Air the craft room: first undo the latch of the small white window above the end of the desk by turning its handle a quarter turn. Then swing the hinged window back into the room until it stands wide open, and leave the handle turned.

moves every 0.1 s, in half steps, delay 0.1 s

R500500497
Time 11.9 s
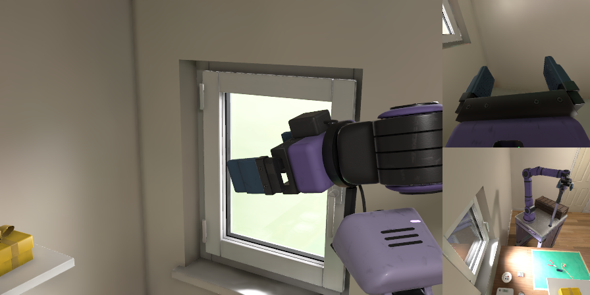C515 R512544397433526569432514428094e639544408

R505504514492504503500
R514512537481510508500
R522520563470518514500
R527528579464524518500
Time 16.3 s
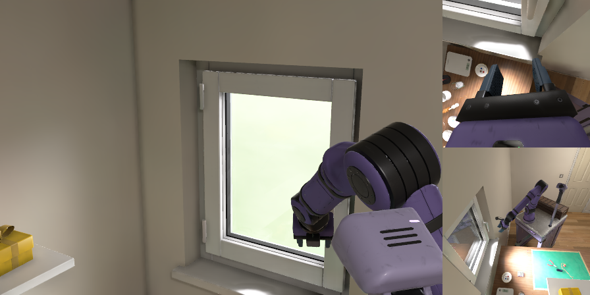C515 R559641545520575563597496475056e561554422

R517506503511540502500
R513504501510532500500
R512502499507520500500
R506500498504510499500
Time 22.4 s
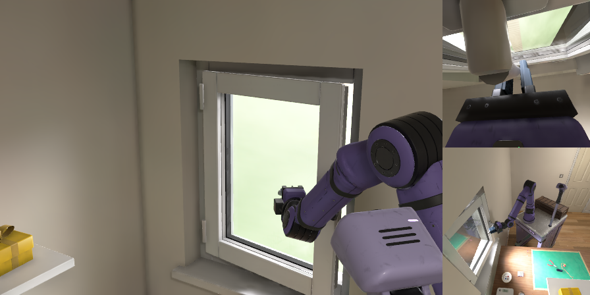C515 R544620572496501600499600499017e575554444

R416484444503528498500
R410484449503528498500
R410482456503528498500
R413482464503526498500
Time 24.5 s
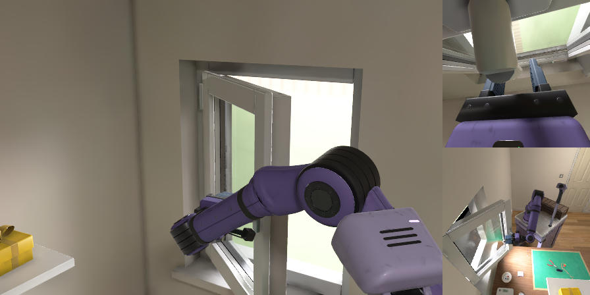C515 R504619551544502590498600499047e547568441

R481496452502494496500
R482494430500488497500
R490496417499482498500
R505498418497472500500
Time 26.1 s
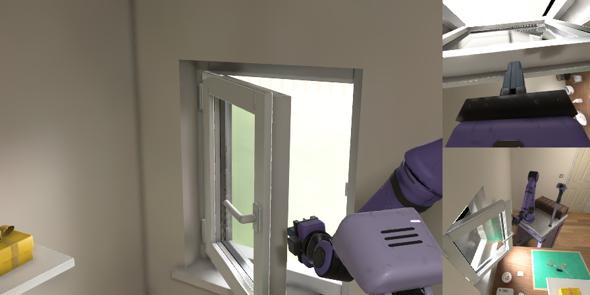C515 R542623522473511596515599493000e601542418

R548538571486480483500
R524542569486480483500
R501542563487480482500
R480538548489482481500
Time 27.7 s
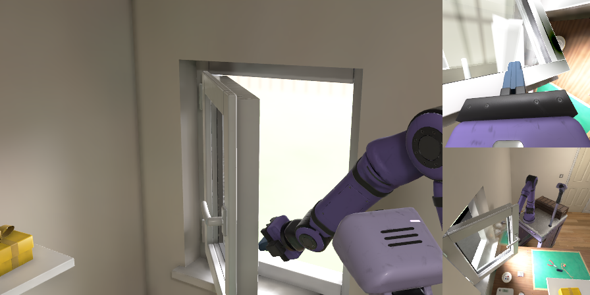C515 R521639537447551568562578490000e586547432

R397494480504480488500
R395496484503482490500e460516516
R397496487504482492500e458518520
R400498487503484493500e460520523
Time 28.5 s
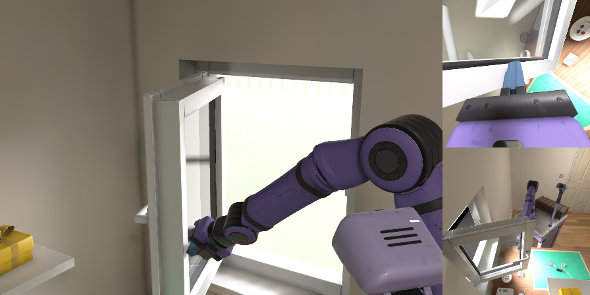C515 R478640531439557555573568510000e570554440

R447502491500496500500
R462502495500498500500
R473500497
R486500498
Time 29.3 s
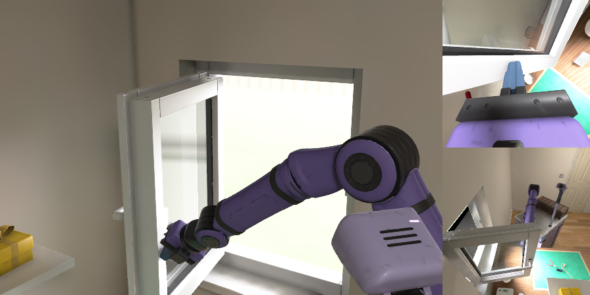C515 R464641529438558553573567512000e563559443

R557478467500498500540
R570476460500500500540
R577472453500500500540
R575474454500500500531
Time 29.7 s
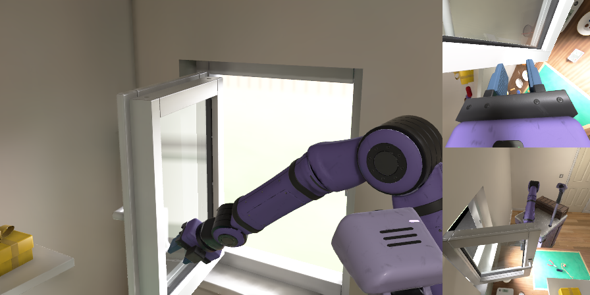C515 R475638523438558553573567513044e571553436

R563480465
R548484471
R531490481
R516494488
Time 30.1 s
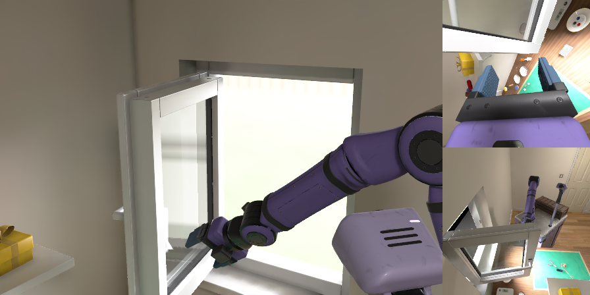C515 R489633515438557553573567513075e583547428

hold
hold
R500498497
hold
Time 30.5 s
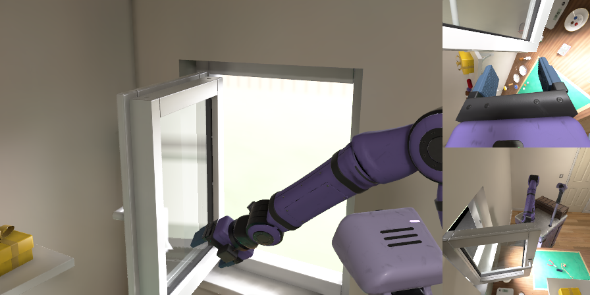C515 R491633514438558553573567513075e585546427

hold
hold
hold
hold
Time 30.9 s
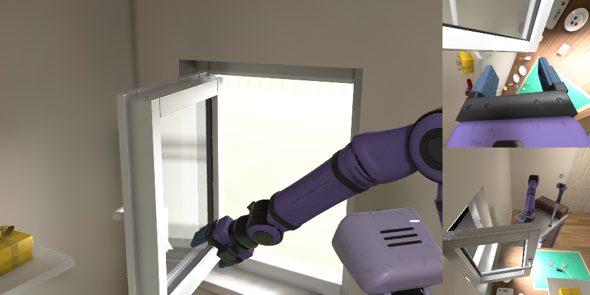C515 R491632514438558553573567513075e585546427

hold
hold
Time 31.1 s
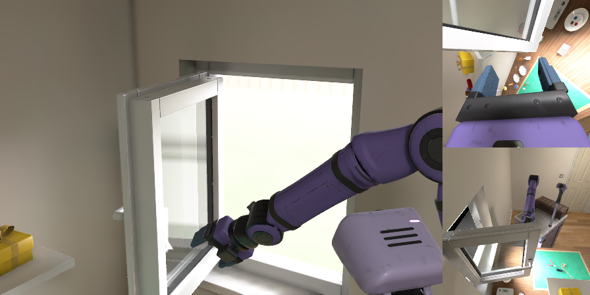C515 R491632514438558553573567513075e585546427

hold
hold
hold
hold
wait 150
done
